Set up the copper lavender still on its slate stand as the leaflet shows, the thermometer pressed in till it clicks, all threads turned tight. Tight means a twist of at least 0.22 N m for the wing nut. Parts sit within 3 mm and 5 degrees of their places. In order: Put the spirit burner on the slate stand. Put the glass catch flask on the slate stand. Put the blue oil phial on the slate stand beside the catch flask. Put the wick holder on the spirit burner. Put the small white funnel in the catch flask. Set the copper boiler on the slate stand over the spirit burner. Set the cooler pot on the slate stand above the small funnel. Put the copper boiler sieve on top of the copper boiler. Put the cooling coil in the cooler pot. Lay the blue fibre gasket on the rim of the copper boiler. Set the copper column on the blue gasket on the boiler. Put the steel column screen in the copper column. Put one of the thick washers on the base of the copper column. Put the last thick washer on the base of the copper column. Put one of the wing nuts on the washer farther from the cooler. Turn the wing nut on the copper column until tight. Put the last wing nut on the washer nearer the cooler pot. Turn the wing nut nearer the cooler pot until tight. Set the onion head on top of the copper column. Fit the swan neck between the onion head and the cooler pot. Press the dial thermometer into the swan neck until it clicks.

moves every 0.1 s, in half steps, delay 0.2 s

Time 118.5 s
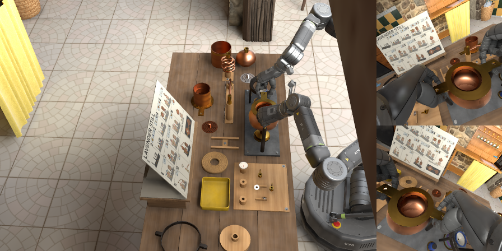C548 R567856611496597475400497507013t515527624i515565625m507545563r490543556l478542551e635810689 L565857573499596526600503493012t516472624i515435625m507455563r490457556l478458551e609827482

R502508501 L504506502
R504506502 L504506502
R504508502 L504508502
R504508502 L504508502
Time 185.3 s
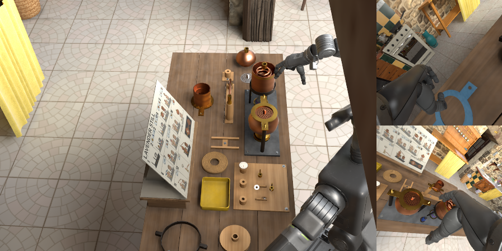C548 R592826605497600501408497538096t515488623i524606624m506607626r490540566l479539559e689806607 L437896408500600501592500462016t517475606i517431608m506457574r490460566l479461560e534861402

hold
L500500500
hold
hold
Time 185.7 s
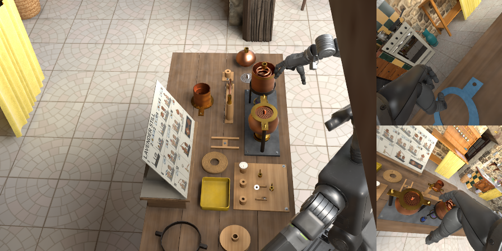C548 R592826605497600501408497538096t515488623i524606624m506607626r490540566l479539559e689806607 L435899406500600500592500462016t517475606i517431608m506457574r490460566l479461560e533862403

hold
hold
hold
L504494502
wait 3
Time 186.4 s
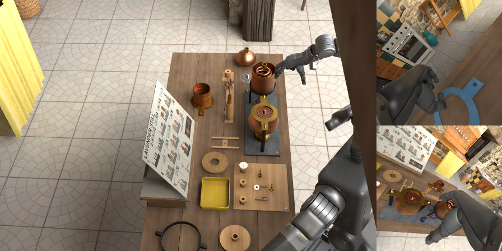C548 R592826605497600501408497538096t515488623i524606624m506607626r490540566l479539559e689806607 L435899407500600500592500462016t517475606i517431608m506457574r490460566l479461560e533862403

L504506500
L509516500
L508526502
L506528501
L504524500
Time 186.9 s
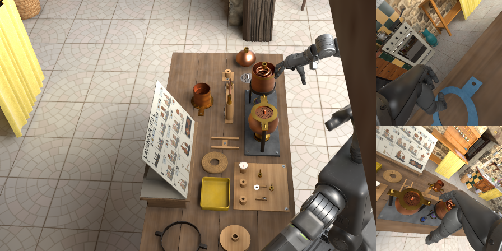C548 R592826605497600501408497538096t515488623i524606624m506607626r490540566l479539559e689806607 L436903407500600500592500462016t517475606i517431608m506457574r490460566l479461560e534864403

L502514501
hold
hold
hold
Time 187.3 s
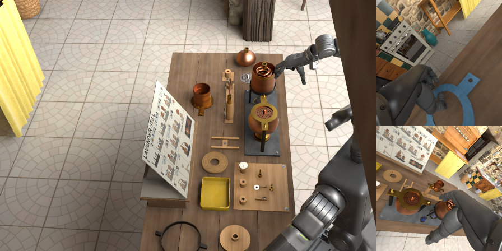C548 R592826605497600501408497538096t515488623i524606624m506607626r490540566l479539559e689806607 L436907407500600500592500462016t517475606i517431608m506457574r490460566l479461560e534865403

hold
L503498499
L503500499
L502500501
L502500501
hold
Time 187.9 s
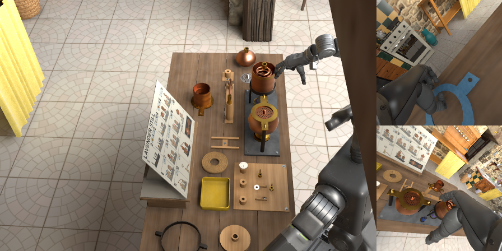C548 R592826605497600501408497538096t515488623i524606624m506607626r490540566l479539559e689806607 L437907407500600500592500462016t517475606i517431608m506457574r490460566l479461560e534865403

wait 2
Lt501495500i501505500
hold
Li500505500
Lt500498500i500505500
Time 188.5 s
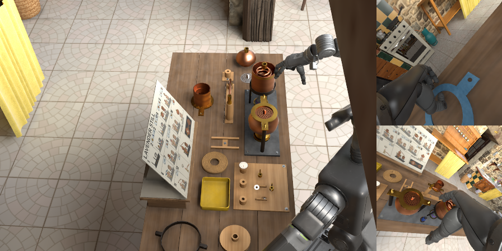C548 R592826605497600501408497538096t515488623i524606624m506607626r490540566l479539559e689806607 L437908407500600500592500462013t517473606i518434608m506457574r490460566l479461560e534865403

Lt500499500i500505500
Lt500498500i501505500
Lt500497500i500503500
Lt500499499i500502499r500500499
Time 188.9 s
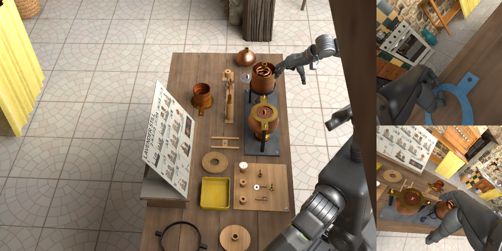C548 R592826605497600501408497538096t515488623i524606624m506607626r490540566l479539559e689806607 L436907407500600500592500462007t517470607i518440608m506457574r490460566l479461560e534865403

Lt501497498i501504497m500500498r500500498l500500498
L502500501t501495497i502506496m500500497r500500497
Lm500500497r500500497l501500497
L502500501t500494497i501508497m500500497r500500497
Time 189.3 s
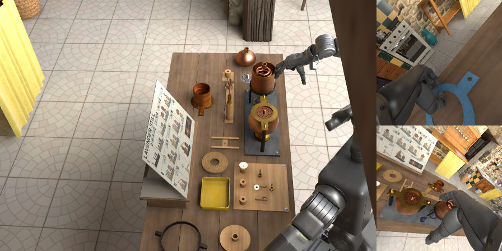C548 R592826605497600501408497538096t515488623i524606624m506607626r490540566l479539559e689806607 L436908407500600500592500462006t518469607i518439608m506457572r490460565l479461558e534865403

Lt499494497m500500497r500500497l501499497
Lm500500497r500500497
hold
Lm500500497r500500497l500500498
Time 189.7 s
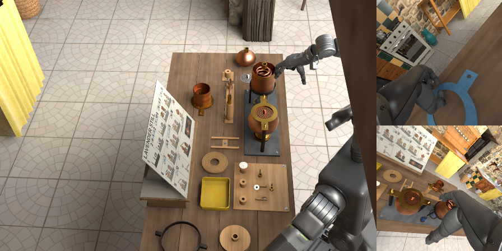C548 R592826605497600501408497538096t515488623i524606624m506607626r490540566l479539559e689806607 L436907407499600500592501462005t518469607i518440608m506456568r491460560l479460555e534865404

hold
hold
Lm500500497r499499498l500499498
hold
hold
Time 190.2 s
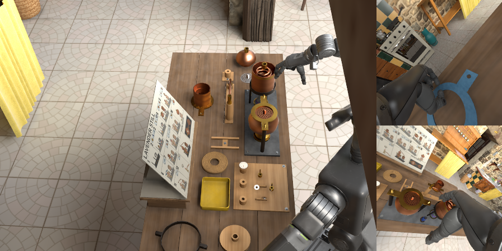C548 R592826605497600501408497538096t515488623i524606624m506607626r490540566l479539559e689806607 L436907407499600500592501462005t518469607i518440608m506456565r490460558l479460553e534865404

Lm500499499r500499499l500499499
hold
hold
Lm500499500r500498499
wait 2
L503492499
L503482499
L502474501t499495497i501507497
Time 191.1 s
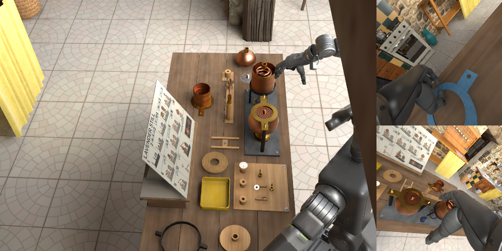C548 R592826605497600501408497538096t515488623i524606624m506607626r490540566l479539559e689806607 L437907407500600500592500462006t518469607i518440608m506455563r490457556l478458551e534865403

L504468502t499497498i501505498
L506458505t499498498i501504498m500501502r500500502l500500501
L513446514m500501503r500501502l500501502
L528434533500502500500r500501503
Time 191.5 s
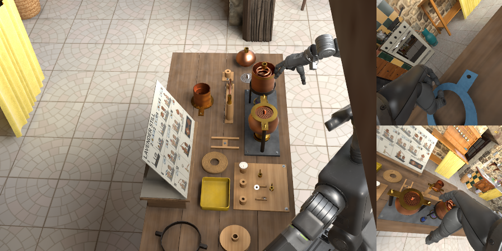C548 R592826605497600501408497538096t515488623i524606624m506607626r490540566l479539559e689806607 L437903407500600500592500462006t518469607i518440609m506455563r490457556l478458551e535864402

L543426552501506498500m500500502l501501502
L555428567501508498500t499497498
L562436576500510500500i501505497m500500499l501500500
L566444580500512500500t499496497i501506497r500499498l500499499
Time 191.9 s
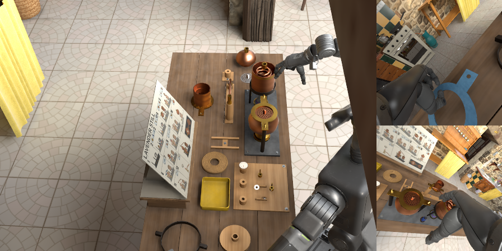C548 R592826605497600501408497538096t515488623i524606624m506607626r490540566l479539559e689806607 L444888417500600500591500459006t518469607i518440609m506456566r490458559l479459553e538864398

L568448581501512498500t499495497m500500498l500499498
L567452583501512498500t499494496i501507496m500499498
L569456584501514498500r499499498
L571458585501516498500
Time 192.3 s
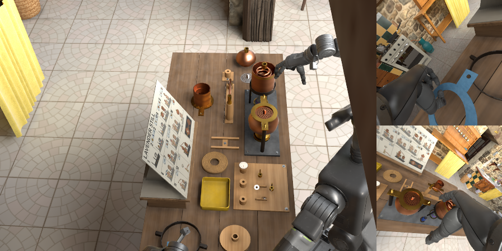C548 R592826605497600501408497538096t515488623i524606624m506607626r490540566l479539559e689806607 L456878431499600500588501453006t518469607i518440608m506456565r490457557l478459552e541867397

L570460586501516498500m500500499l500500499
L570462586501516498500
L570462586501516498500
L570464586501516498500
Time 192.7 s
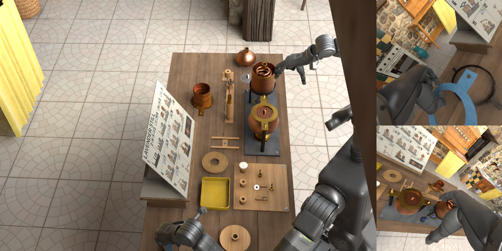C548 R592826605497600501408497538096t515488623i524606624m506607626r490540566l479539559e689806607 L470870449499600500582500443006t518469607i518440608m506455563r490457556l478458551e540866397

L572464587501516498500
L570466586501516498500
L572466587501518498500
L568468585501518498500
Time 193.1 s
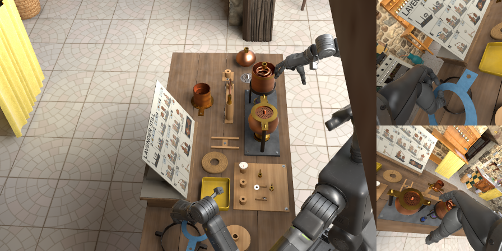C548 R592826605497600501408497538096t515488623i524606624m506607626r490540566l479539559e689806607 L485863467500600499576500434006t518469607i518440608m506455563r489457556l478458551e535859398

L569468584503518499500e463462532
L569468584503516499500e456494563
L570470586503516499500
L571468589501518498500e450506596
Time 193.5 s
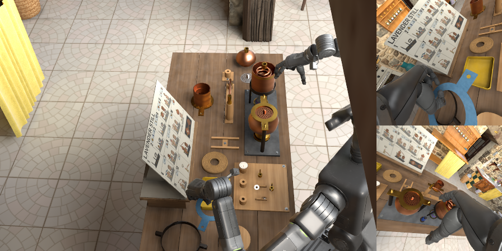C548 R592826605497600501408497538096t515488623i524606624m506607626r490540566l479539559e689806607 L501856487500600499566499425006t518469607i518440608m506455563r489457556l478458551e528852405

L572470587501518498500e455484589
L572468587500516500500e459464582
L573468586502516501500e465458583
L571470585503514499500e471458584
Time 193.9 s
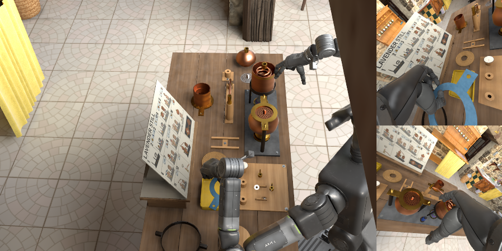C548 R592826605497600501408497538096t515488623i524606624m506607626r490540566l479539559e689806607 L515850505500600499556499417006t518469607i518440608m506455563r489457556l478458551e518850424

L571470585501514498500t499495496i501506497e477456592
L569470584501514498500t499494496i501507497e484450591
L571472585500514500500t499495496e489448589
L573472586502512501500e498454598
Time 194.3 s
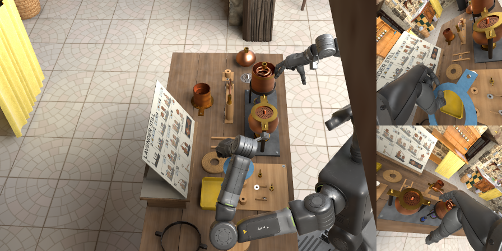C548 R592826605497600501408497538096t515488623i524606624m506607626r490540566l479539559e689806607 L528845521501600499548499412006t518469607i518440608m506455563r489457556l478458551e513840443

L573472586503512499500t499494496e508464606
L570474582501510498500e513468600
L568476581501510498500e518454586
L557482568502508501500e520456569
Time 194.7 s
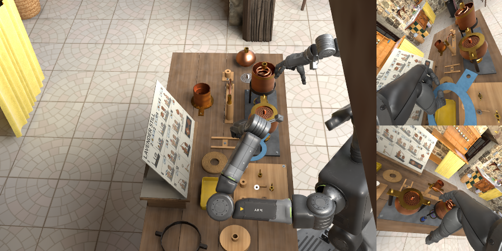C548 R592826605497600501408497538096t515488623i524606624m506607626r490540566l479539559e689806607 L543840540501600499540499408006t518468607i518440609m506455563r489457556l478458551e514831465

L546486554502506501500
L533494536
L519500519
L507502508
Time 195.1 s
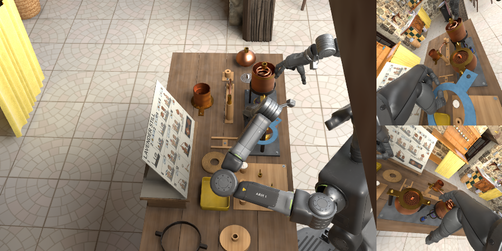C548 R592826605497600501408497538096t515488623i524606624m506607626r490540566l479539559e689806607 L555837554500600499535499406006t518468607i518439609m506455563r489457556l478458551e518824478

L502498501
hold
hold
L500498496500502500500
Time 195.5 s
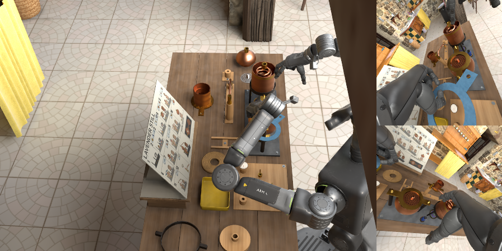C548 R592826605497600501408497538096t515488623i524606624m506607626r490540566l479539559e689806607 L556837556501600499535499407006t518468607i518439609m506455563r489457556l478458551e518824479

hold
hold
B500499502
L501498498 B501493507
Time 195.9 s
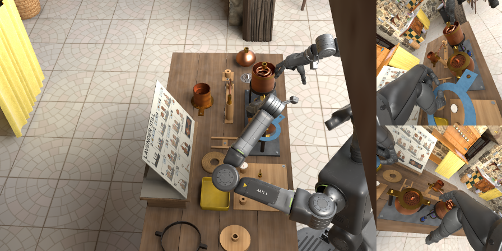C548 R592826605497600501408497538096t515488623i524606624m506607626r490540566l479539559e689806607 L556837556501600499535499406006t518468607i518439609m506455563r489457556l478458551e518825479

B501486515
B502478524
B503470532
B504463539
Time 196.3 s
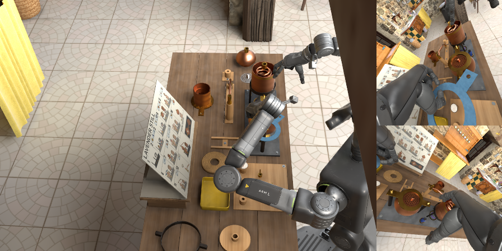C548 R590826607497600501406497534096t515488623i524606624m506607626r490540566l479539559e687806613 L556837556501600499539499408006t518468607i518439609m506455563r489457556l478458551e522825478

B505456546
B506451552
B508446558
B508443561
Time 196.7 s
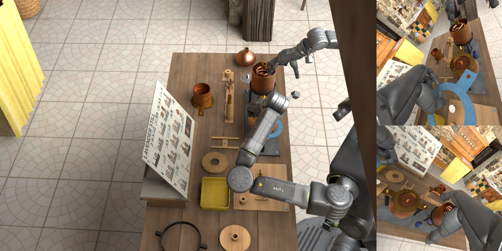C548 R584826614497600500402497521096t515487623i524606624m506607626r490540566l479539559e679806634 L557837559501600499551499414006t518468607i518439609m506455563r489457556l478458551e534825477

B508441564
B509439567
B510436569
B509437568
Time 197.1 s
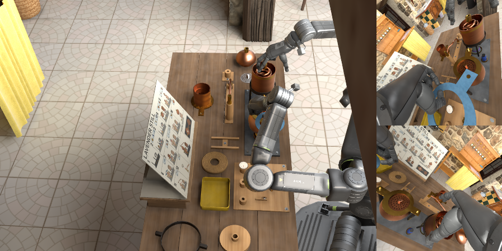C548 R572826623497600500400497501096t515487623i524606624m506607626r490540566l479539559e662806660 L557837563501600500567499426006t518468607i518439609m506455563r489457556l478458551e551825479

Li502508496 B509437567
B509438566
B508442562
B507446559
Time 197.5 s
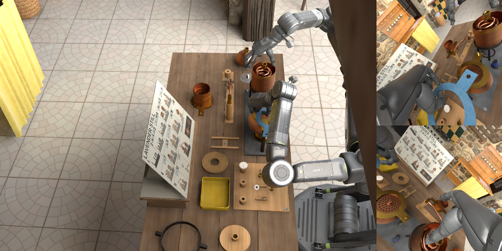C548 R558826631497600499402497478096t515487623i524606624m506607626r490540566l479539559e639806684 L556837569501600500582499443006t518468607i519439609m506455563r489457556l478458551e568825484

B507450554
B506456548
B504462541
B503469533
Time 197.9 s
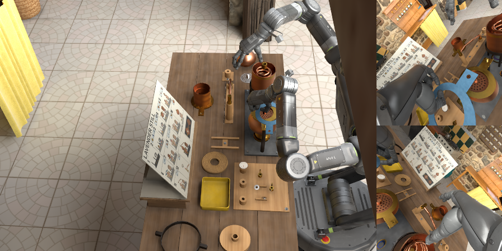C548 R548826633497600498407497465096t515487623i524606624m506607626r490540566l479539559e617806700 L555837572501600500589499455006t518468607i519439609m506455563r489457556l478458551e580825490

B503477525
B502484517
B500492508
hold
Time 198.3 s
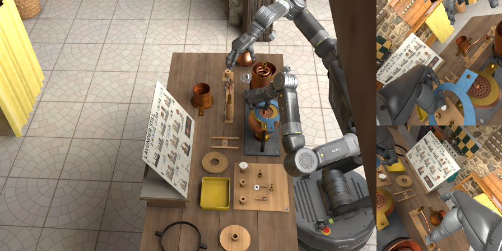C548 R542826634498600498410497457096t515487623i524606624m506607626r490540566l479539559e606806706 L554837573501600500593499463006t518468607i519439609m506455563r489457556l478458551e586825494

hold
hold
hold
hold
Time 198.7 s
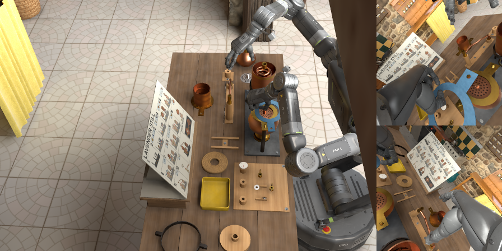C548 R542826633497600498410497457096t515487623i524606624m506607626r490540566l479539559e606806706 L555837573501600500593499463006t518468607i519439609m506455563r489457556l478458551e586825494

R503498499 L503500508
L502504517t500495497
L502510535499504502500
L503518554496508503500
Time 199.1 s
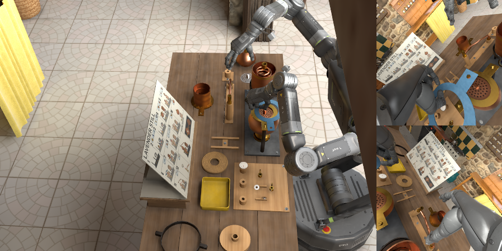C548 R542826633498600498410497457096t515487623i524606624m506607626r490540566l479539559e606806707 L554838575501600500593499463006t518468607i519439609m506455563r489457556l478458551e586825496

L503526572496510503500t499496498
L501530580496512503500t499498498i500505497
L501530571496510503500m500501502r500501501l501500501
L503530554498506504500m500501503r500501502l501501502
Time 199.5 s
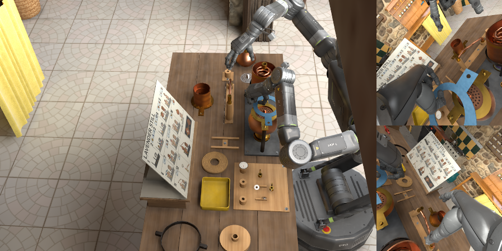C548 R542826634497600498410497457096t515487623i524606624m506607626r490540566l479539559e606806707 L554843589500600497590499457006t518469607i519440609m506455563r489457556l478458551e581826507

L504532531
L502534513m500500502r500500502l500501502
L502526501500500500500
L503516499
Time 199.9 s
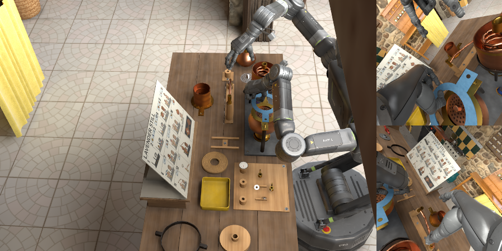C548 R542826633497600498410497457096t515487623i524606624m506607626r490540566l479539559e606806706 L554851598498600496589500454006t518469607i518440608m506456566r490458558l478460553e579829513

L503508499
hold
hold
hold
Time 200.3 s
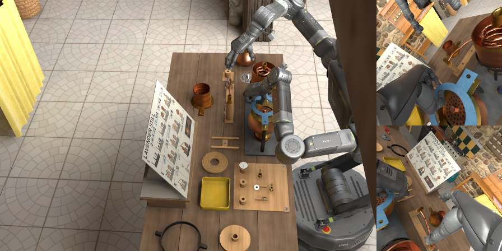C548 R542826633497600498410497457096t515487623i524606624m506607626r490540566l479539559e606806706 L554853598498600496589500454006t518469607i518440608m506456566r490458559l478460553e579830513

hold
hold
hold
L503500495
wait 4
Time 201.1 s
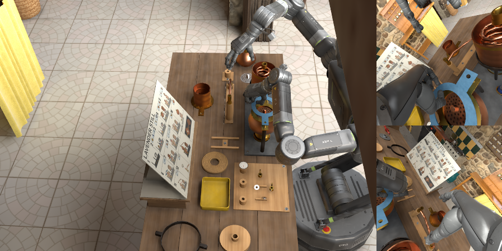C548 R542826633497600498410497457096t515487623i524606624m506607626r490540566l479539559e606806706 L554854597498600496589500454006t518469607i518440608m506456566r490458559l478460553e580831512

L504500497498500499500
L502504496496500498500
L502506496494500495500
L502508496494500495500
L503508499493500496500
L503510499495500497500
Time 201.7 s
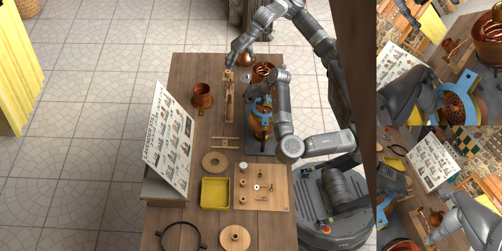C548 R542826633497600498410497457096t515487623i524606624m506607626r490540566l479539559e606806706 L554855597501600492589496454006t518469607i518440608m506456566r490458559l478460553e579830513

L503508499
L503508499498500499500
L501508498
L501508498
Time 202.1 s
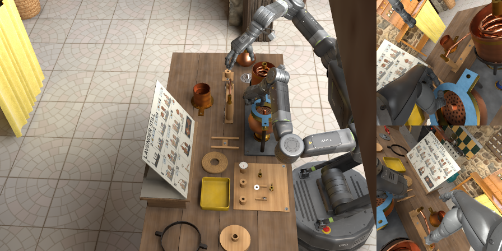C548 R542826633497600498410497457096t515487623i524606624m506607626r490540566l479539559e606806706 L555858597502599489589493454006t518469607i518440608m506456566r490458559l478460553e579831515

L502508496
L504510497e500500496
L504510497
L502508496
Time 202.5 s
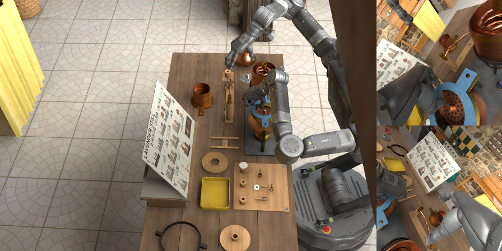C548 R542826633498600498410497457096t515487623i524606624m506607626r490540566l479539559e606806706 L555860597503599489589493455006t517468606i518439609m506456566r490458559l478460553e579832514

L501508498
L501510498
L501510498t499499499r500501501
L501508498m500500501
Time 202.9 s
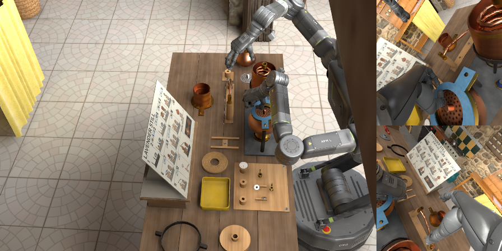C548 R542826633497600498410497457096t515487623i524606624m506607626r490540566l479539559e606806706 L555862597503599489589493454006t518468606i518439609m506456566r490458559l478460553e579833514

L501496498t499498499
Lt500498499i501506497m500500499r500500499
Lr500499498l501499499
L504498497
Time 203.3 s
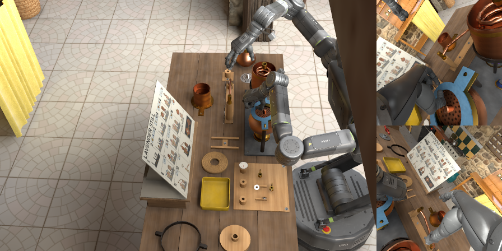C548 R542826633497600498410497457096t515487623i524606624m506607626r490540566l479539559e605806706 L554862597503599489589493455006t517468607i518439609m506456567r490459559l478460554e579833514

L504498497
hold
Lt499499499i501505498
L504496497r500500501l500500501
L504494497m500500501
L504492500t499498499
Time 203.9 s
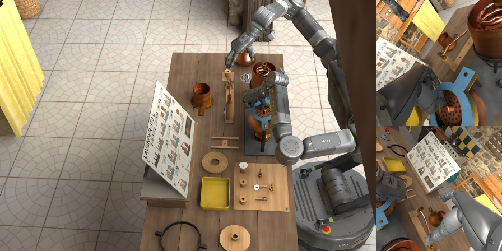C548 R542826633497600498410497457096t515487623i524606624m506607626r490540566l479539559e606806706 L555862597503599489589493454006t517468607i518439609m506456565r490458558l479459553e579833514

Li501506497
L504494500i501505497m500500499r500500499
Li501504498m500500499
Lm500500501r500501500
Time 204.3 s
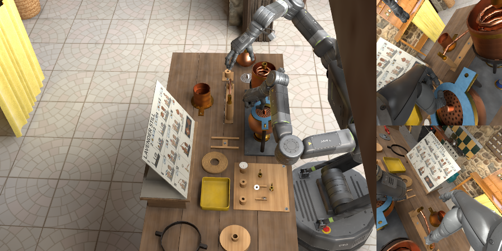C548 R542826633497600498410497457096t515487623i524606624m506607626r490540566l479539559e606806706 L555862597503599489589493455006t517469607i518440608m506456566r490458559l478459553e579832514

Lt500497498i501505498m500500501
Lt500498498i501504498
Li501505497
Lt500497498i501506497m500500499r500499499
